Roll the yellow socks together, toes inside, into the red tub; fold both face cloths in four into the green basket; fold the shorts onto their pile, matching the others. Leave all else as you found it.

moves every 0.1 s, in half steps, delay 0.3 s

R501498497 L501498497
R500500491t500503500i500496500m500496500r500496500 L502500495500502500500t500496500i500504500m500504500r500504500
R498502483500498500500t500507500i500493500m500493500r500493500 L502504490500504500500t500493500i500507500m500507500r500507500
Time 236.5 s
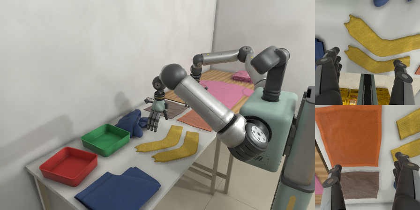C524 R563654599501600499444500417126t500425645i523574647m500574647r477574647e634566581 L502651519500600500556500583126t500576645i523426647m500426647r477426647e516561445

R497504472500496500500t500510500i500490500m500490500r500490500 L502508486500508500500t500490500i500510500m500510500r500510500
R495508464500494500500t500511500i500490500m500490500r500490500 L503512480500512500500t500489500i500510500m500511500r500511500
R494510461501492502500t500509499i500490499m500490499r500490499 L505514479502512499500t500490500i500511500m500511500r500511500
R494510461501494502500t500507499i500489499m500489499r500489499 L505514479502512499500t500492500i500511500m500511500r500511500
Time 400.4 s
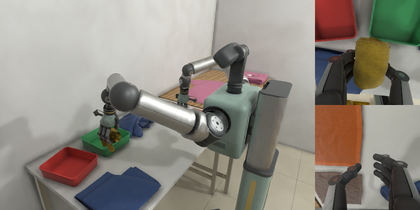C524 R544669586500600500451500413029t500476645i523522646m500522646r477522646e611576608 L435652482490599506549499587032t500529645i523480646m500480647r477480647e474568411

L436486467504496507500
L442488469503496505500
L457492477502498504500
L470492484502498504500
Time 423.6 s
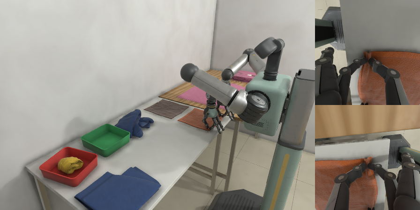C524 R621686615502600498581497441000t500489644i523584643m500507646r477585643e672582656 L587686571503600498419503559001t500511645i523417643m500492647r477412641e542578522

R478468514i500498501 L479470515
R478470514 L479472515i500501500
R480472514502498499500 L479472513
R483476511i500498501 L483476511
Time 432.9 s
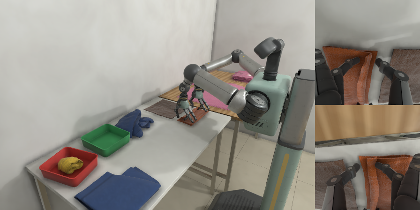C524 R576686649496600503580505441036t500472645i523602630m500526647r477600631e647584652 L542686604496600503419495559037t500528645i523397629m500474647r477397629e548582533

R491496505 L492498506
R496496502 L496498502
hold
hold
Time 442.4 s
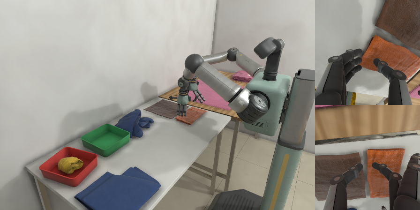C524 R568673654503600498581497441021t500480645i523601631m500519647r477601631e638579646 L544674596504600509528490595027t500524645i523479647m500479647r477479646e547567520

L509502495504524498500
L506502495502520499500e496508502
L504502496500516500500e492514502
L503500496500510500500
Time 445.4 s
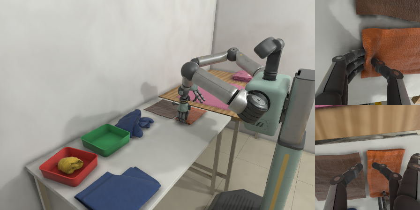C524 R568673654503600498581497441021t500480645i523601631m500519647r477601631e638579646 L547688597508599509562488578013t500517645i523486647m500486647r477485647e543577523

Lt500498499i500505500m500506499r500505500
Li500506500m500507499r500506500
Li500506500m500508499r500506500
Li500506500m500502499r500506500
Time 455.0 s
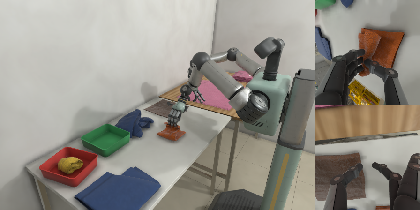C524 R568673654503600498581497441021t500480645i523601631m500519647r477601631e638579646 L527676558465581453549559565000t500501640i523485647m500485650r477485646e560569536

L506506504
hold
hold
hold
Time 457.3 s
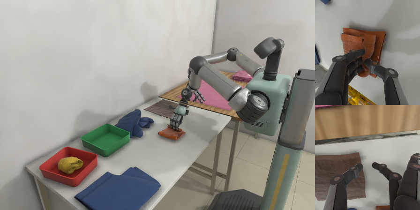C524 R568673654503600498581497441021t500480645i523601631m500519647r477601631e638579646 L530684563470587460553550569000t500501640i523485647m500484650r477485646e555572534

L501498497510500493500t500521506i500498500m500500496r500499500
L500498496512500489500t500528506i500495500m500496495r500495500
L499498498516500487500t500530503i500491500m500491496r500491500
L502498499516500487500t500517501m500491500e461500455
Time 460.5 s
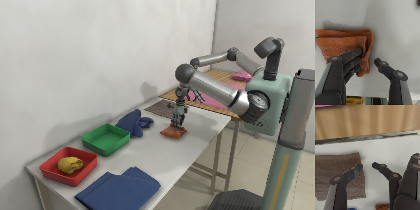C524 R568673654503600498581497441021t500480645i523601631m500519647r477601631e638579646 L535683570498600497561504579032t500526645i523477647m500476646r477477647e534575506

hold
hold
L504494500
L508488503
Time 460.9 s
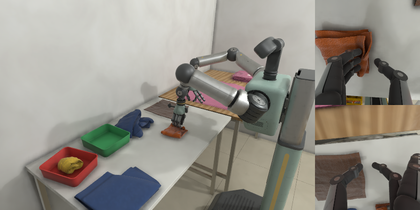C524 R568673654503600498581497441021t500480645i523601631m500519647r477601631e638579646 L536683572498600497561504579032t500526645i523477647m500476646r477477647e535575507

L510482506
L512482510
L513484513
L516486514
L516484514
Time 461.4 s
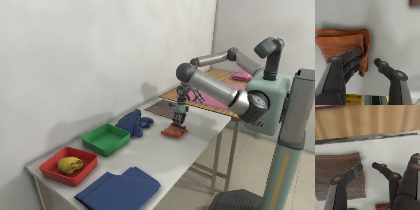C524 R568673654503600498581497441021t500480645i523601631m500519647r477601631e638579646 L538681573498600497561503579032t500526645i523477647m500476646r477477647e536574507

L513484513
L509482513
L508480512
L508480512
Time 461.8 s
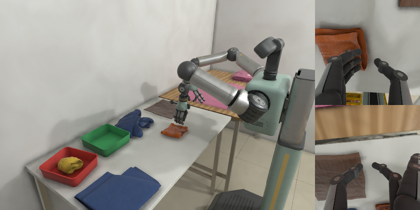C524 R568673654503600498581497441021t500480645i523601631m500519647r477601631e638579646 L541678576498600497561503579032t500526645i523477647m500476646r477477647e538573510

L507482510
L504484507
L502488504
hold
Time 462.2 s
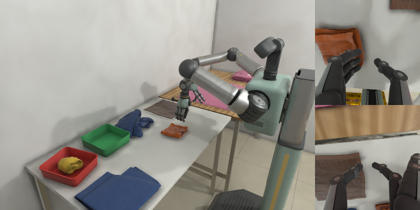C524 R568673654503600498581497441021t500480645i523601631m500519647r477601631e638579646 L542674579498600497561503579032t500526645i523477647m500476646r477477647e540571512

hold
hold
Lt500502501i500495501m500498501r500496501
Lt500514505i500481503m500486504r500483503
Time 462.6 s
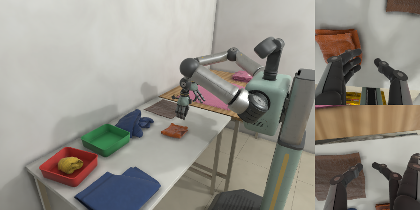C524 R568673654503600498581497441021t500480645i523601631m500519647r477601631e638579646 L543672581498600497561503579032t500526645i523477647m500476646r477477647e541570513

Lt500528505i500455501m500468504r500452500
Lt500542501i500433487m500457500r500438491
Lt500538497i500440480m500462496r500444484
Li500462481m500477495r500463481
Lt500515496m500490497r500482488
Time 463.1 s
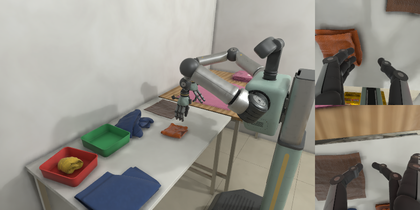C524 R568673654503600498581497441021t500480645i523601631m500519647r477601631e638579646 L543672581498600497561503579081t500547650i523437649m500449651r477437649e541570513

Lt500509497i500494495r500490492
Lt500505498i500497497
Rt500499500m500501500 L502498499500496500500t500499499m500503500r500497497
R499498498 L500498504502492499500t500494500i500498499m500507500
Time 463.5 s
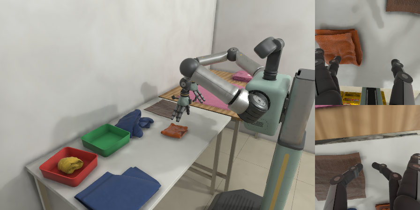C524 R568673654503600498581497441021t500480645i523601631m500519647r477601631e638579646 L543672581498600497561503579126t500572646i523400631m500427647r477402632e541570513

R498500501 L496498509501486497500t500490500m500510500
R496500502 L493498513501480497500t500489500m500511500r500499500
R496500500 L495498516501476497500t500491499m500511499
R495500498 L495496516501474497500t500492499m500511499
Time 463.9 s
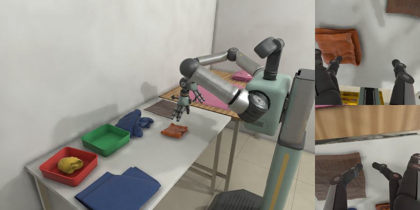C524 R568673654503600498581497441023t500479645i523601631m500519647r477601631e637579646 L542671582499600498557503582122t500571645i523397628m500432647r477398629e540570513

R496500500 L494496514502474499500t500494500m500511500
R496500500 L494496514502476499500t500494500m500511500
R496500500 L494498514501476497500t500493500m500511500
R496500500 L492498515499476498500t500492500m500512500
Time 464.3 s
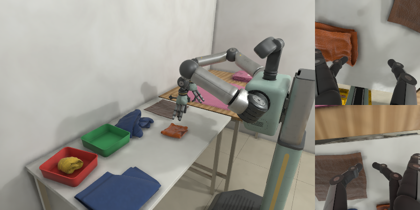C524 R567673655503600498581497441023t500479645i523601631m500520647r477601631e636580645 L541671586501600498539501592095t500559645i523397629m500447646r477397629e540573516

R496500500 L492498515499476498500t500491500m500512500
R496500502 L495496516501474497500t500491500m500512500
R498498501 L495496516502474499500t500491500m500512500
R497498499 L494496514502476499500t500491500m500512500
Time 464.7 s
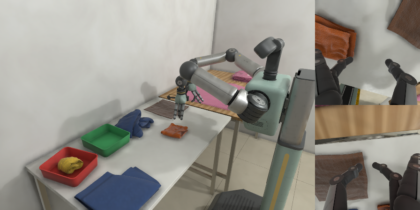C524 R565674656503600498581497441023t500479645i523601631m500520647r477601631e635580645 L539671589503600498523501597077t500553645i523397629m500458646r477397629e541575518

R496500500 L494498514501476497500t500491500m500512500
R496502500 L494498514501476497500t500491500m500511500
R496500500 L492498515502476499500t500490500m500505500
R496500500 L492496515502476499500t500489500m500504500
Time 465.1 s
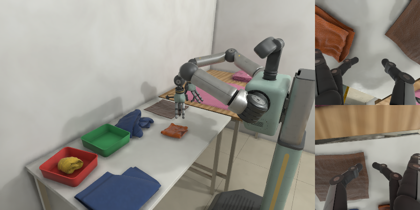C524 R564674656503600498581497441023t500479645i523601631m500520647r477601631e633581644 L537671594505600500502500600051t500543645i523397629m500474647r477397629e542578522

R496500500 L494498514501476497500t500488499
R496500500 L491502513503476496500t500487499
R496500500 L489504514503474496500t500497499m500504499
R496500500 L489504514503476496500t500491497i500502502m500516494r500502502
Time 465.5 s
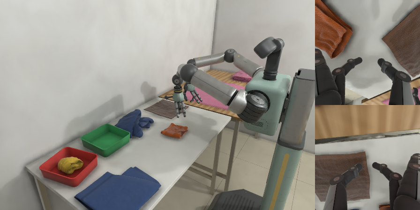C524 R563675657503600498581497441023t500479645i523601631m500520647r477601631e632581644 L536670597507600501486500599036t500533645i523397629m500480647r477397629e542579524

R496500500 L489504514503476496500t500498500i500501500m500499500r500501500
R496500500 L489506514503476496500t500496500m500496501
R497500499 L489506514503476496500t500498501i500499499r500499499
R498500501 L489506514503476496500t500497500i500498498m500505499r500498498
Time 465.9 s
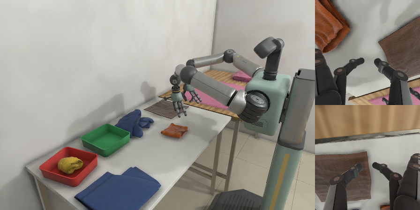C524 R562675658503600498581497441023t500479645i523601631m500520647r477601631e631582643 L533672601509600504467499595019t500524644i523398630m500488644r477398630e542583526

R496500502 L488504515504474496500t500490497i500500499m500518493r500500499
R496500500 L488504515504476496500t500499501i500497497m500498501r500497497
R496498500 L489506514503476496500r500497498
R496500500 L489506514503476496500i500496497r500498498
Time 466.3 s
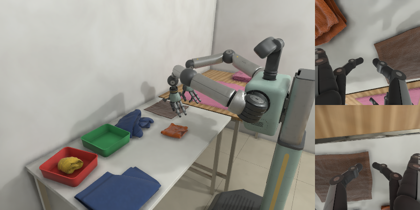C524 R561676658503600498581497441023t500479645i523601631m500520647r477601631e629582642 L530673606511599508448499585015t500520644i523401633m500488644r477402633e542587528

R496500500 L489506514503476496500i500496496r500496496
R496500500 L489506514503474496500t500501500i500496496m500498500r500496497
R497500499 L489504514504476498500
R497500499 L490504512504480498500
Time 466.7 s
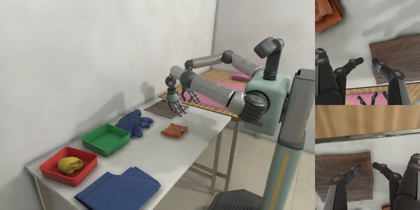C524 R559676659503600498581497441023t500479645i523601631m500520647r477601631e628583641 L528675610513598512433499574021t500520645i523400632m500482647r477401632e543591530

R497498499 L493504508503484496500
R497498499 L496502506501486497500
L499500503502492499500
hold
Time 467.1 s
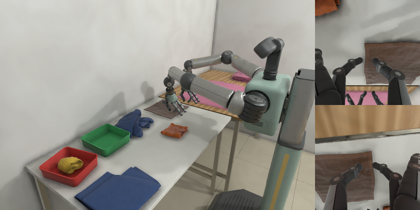C524 R559676659503600498581497441023t500479645i523601631m500520647r477601631e627583641 L525676613512598516423500563022t500521645i523398629m500481647r477397629e544593532

L500498496
hold
hold
hold
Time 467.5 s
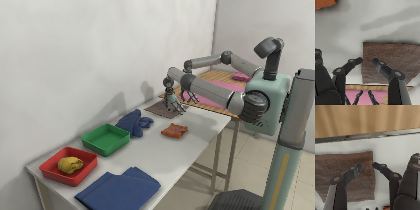C524 R558677660503600498581497441023t500479645i523601631m500520647r477601631e626584640 L525677614512598517420500559022t500521645i523398629m500481646r477397629e544594532

hold
L504498496
hold
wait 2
R503508496 L501508497498498501500
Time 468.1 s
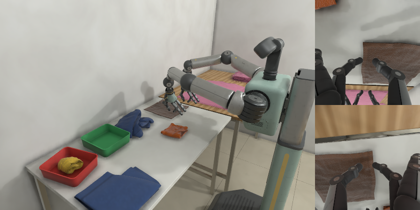C524 R558677660503600498581497441023t500479645i523601631m500520647r477601631e626584640 L525676614512598517420500560022t500521645i523398629m500481646r477397629e544594532

R503518496 L501518497
R503528496 L501530497497500499500
R503534496 L500536496495500498500
R504534498 L501534497
R504530498 L501530497497500499500
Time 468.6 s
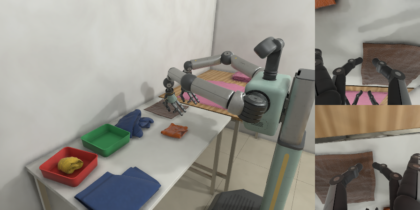C524 R558679659503600498581497441023t500479645i523601631m500520647r477601631e626585641 L525678614512598516419500559022t500521645i523398629m500481646r477397629e544595533

R503524496 L500522496
R501514497 L500514496498500501500
R501506497 L502508495
hold
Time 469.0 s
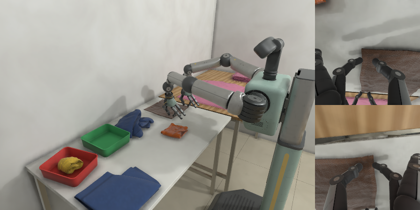C524 R559687659503600498581496441023t500479645i523601631m500520647r477601631e626590642 L525687614513598513419503559022t500521645i523398629m500481646r477397629e548601538

hold
hold
Rt500503501i500502498m500496500r500502498 Lt500497500m500503500
Rt500504500m500495500 Lt500495500m500505500
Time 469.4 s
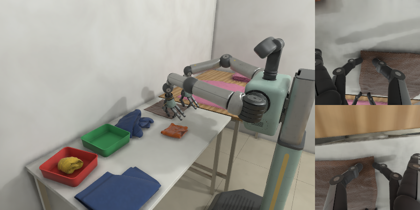C524 R559688659503600498581497441023t500479645i523601631m500519647r477601631e625590642 L524688614513598512419503559022t500521645i523398629m500481646r477397629e548602539

Rt500504500m500495500
Rt500505500m500495500 Lt500495500m500505500
Rt500505500m500495500 Lt500495500m500505500
Rt500505500m500495500
Rt500505500m500495500 Lt500496500m500505500
Rt500505500m500495500 Lt500495500m500506500
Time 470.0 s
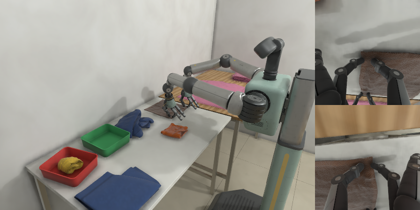C524 R559688659503600498581497441014t500482645i523600631m500514647r477600632e625590642 L524688614513598512419503559013t500517645i523398629m500486646r477397629e548602539

Rt500505500m500494500 Lt500495500
Rt500505500m500494500 Lt500495500m500507499
Rt500505500m500493500 Lt500495500m500506499
Rt500505498m500491496 Lt500495500m500507499
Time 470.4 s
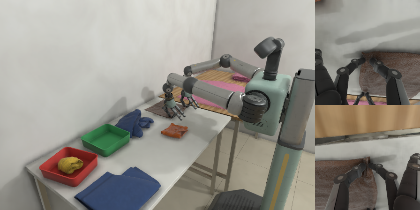C524 R559688659503600498581497441004t500488645i523600631m500509647r477600632e625590642 L524688614513598512419503559007t500513645i523398629m500488647r477397629e548602539

Rt500516493i500499500m500477488r500500499 Lt500494499m500507499
Rt500525486i500497503m500464476r500497502 Lt500494497m500510495r500501501
Rt500528484i500494505m500461472r500494504 Lt500484492i500503503m500525487r500505504
Ri500494504m500461473r500495504 Lt500475486i500506505m500537476r500506505
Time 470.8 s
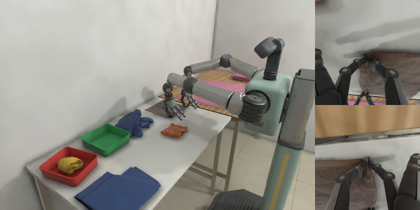C524 R559688659503600498581497441001t500489646i523600632m500508648r477599632e625590642 L524688614513598512419503559000t500510646i523398629m500492648r477397629e548602539

Rt500527485i500494504r500497502 Lt500473484i500506505m500540472r500506505
Ri500495503r500499501 Li500506505m500539473r500506505
Ri500493504r500499501 Li500506505r500506505
Ri500493504r500497502 Li500507505r500507505
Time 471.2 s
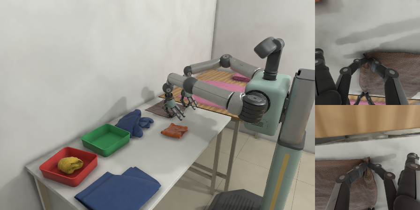C524 R559688659503600498581497441000t500489645i523593637m500507648r477591639e625590642 L524688614513598512419503559000t500509646i523401632m500493648r477402633e548602539

Ri500493504r500498501 Li500507505r500507505
Ri500494503 Li500507504
Ri500495503 Li500507504r500505503
R508496494i500496502 L507496492i500506504r500503502
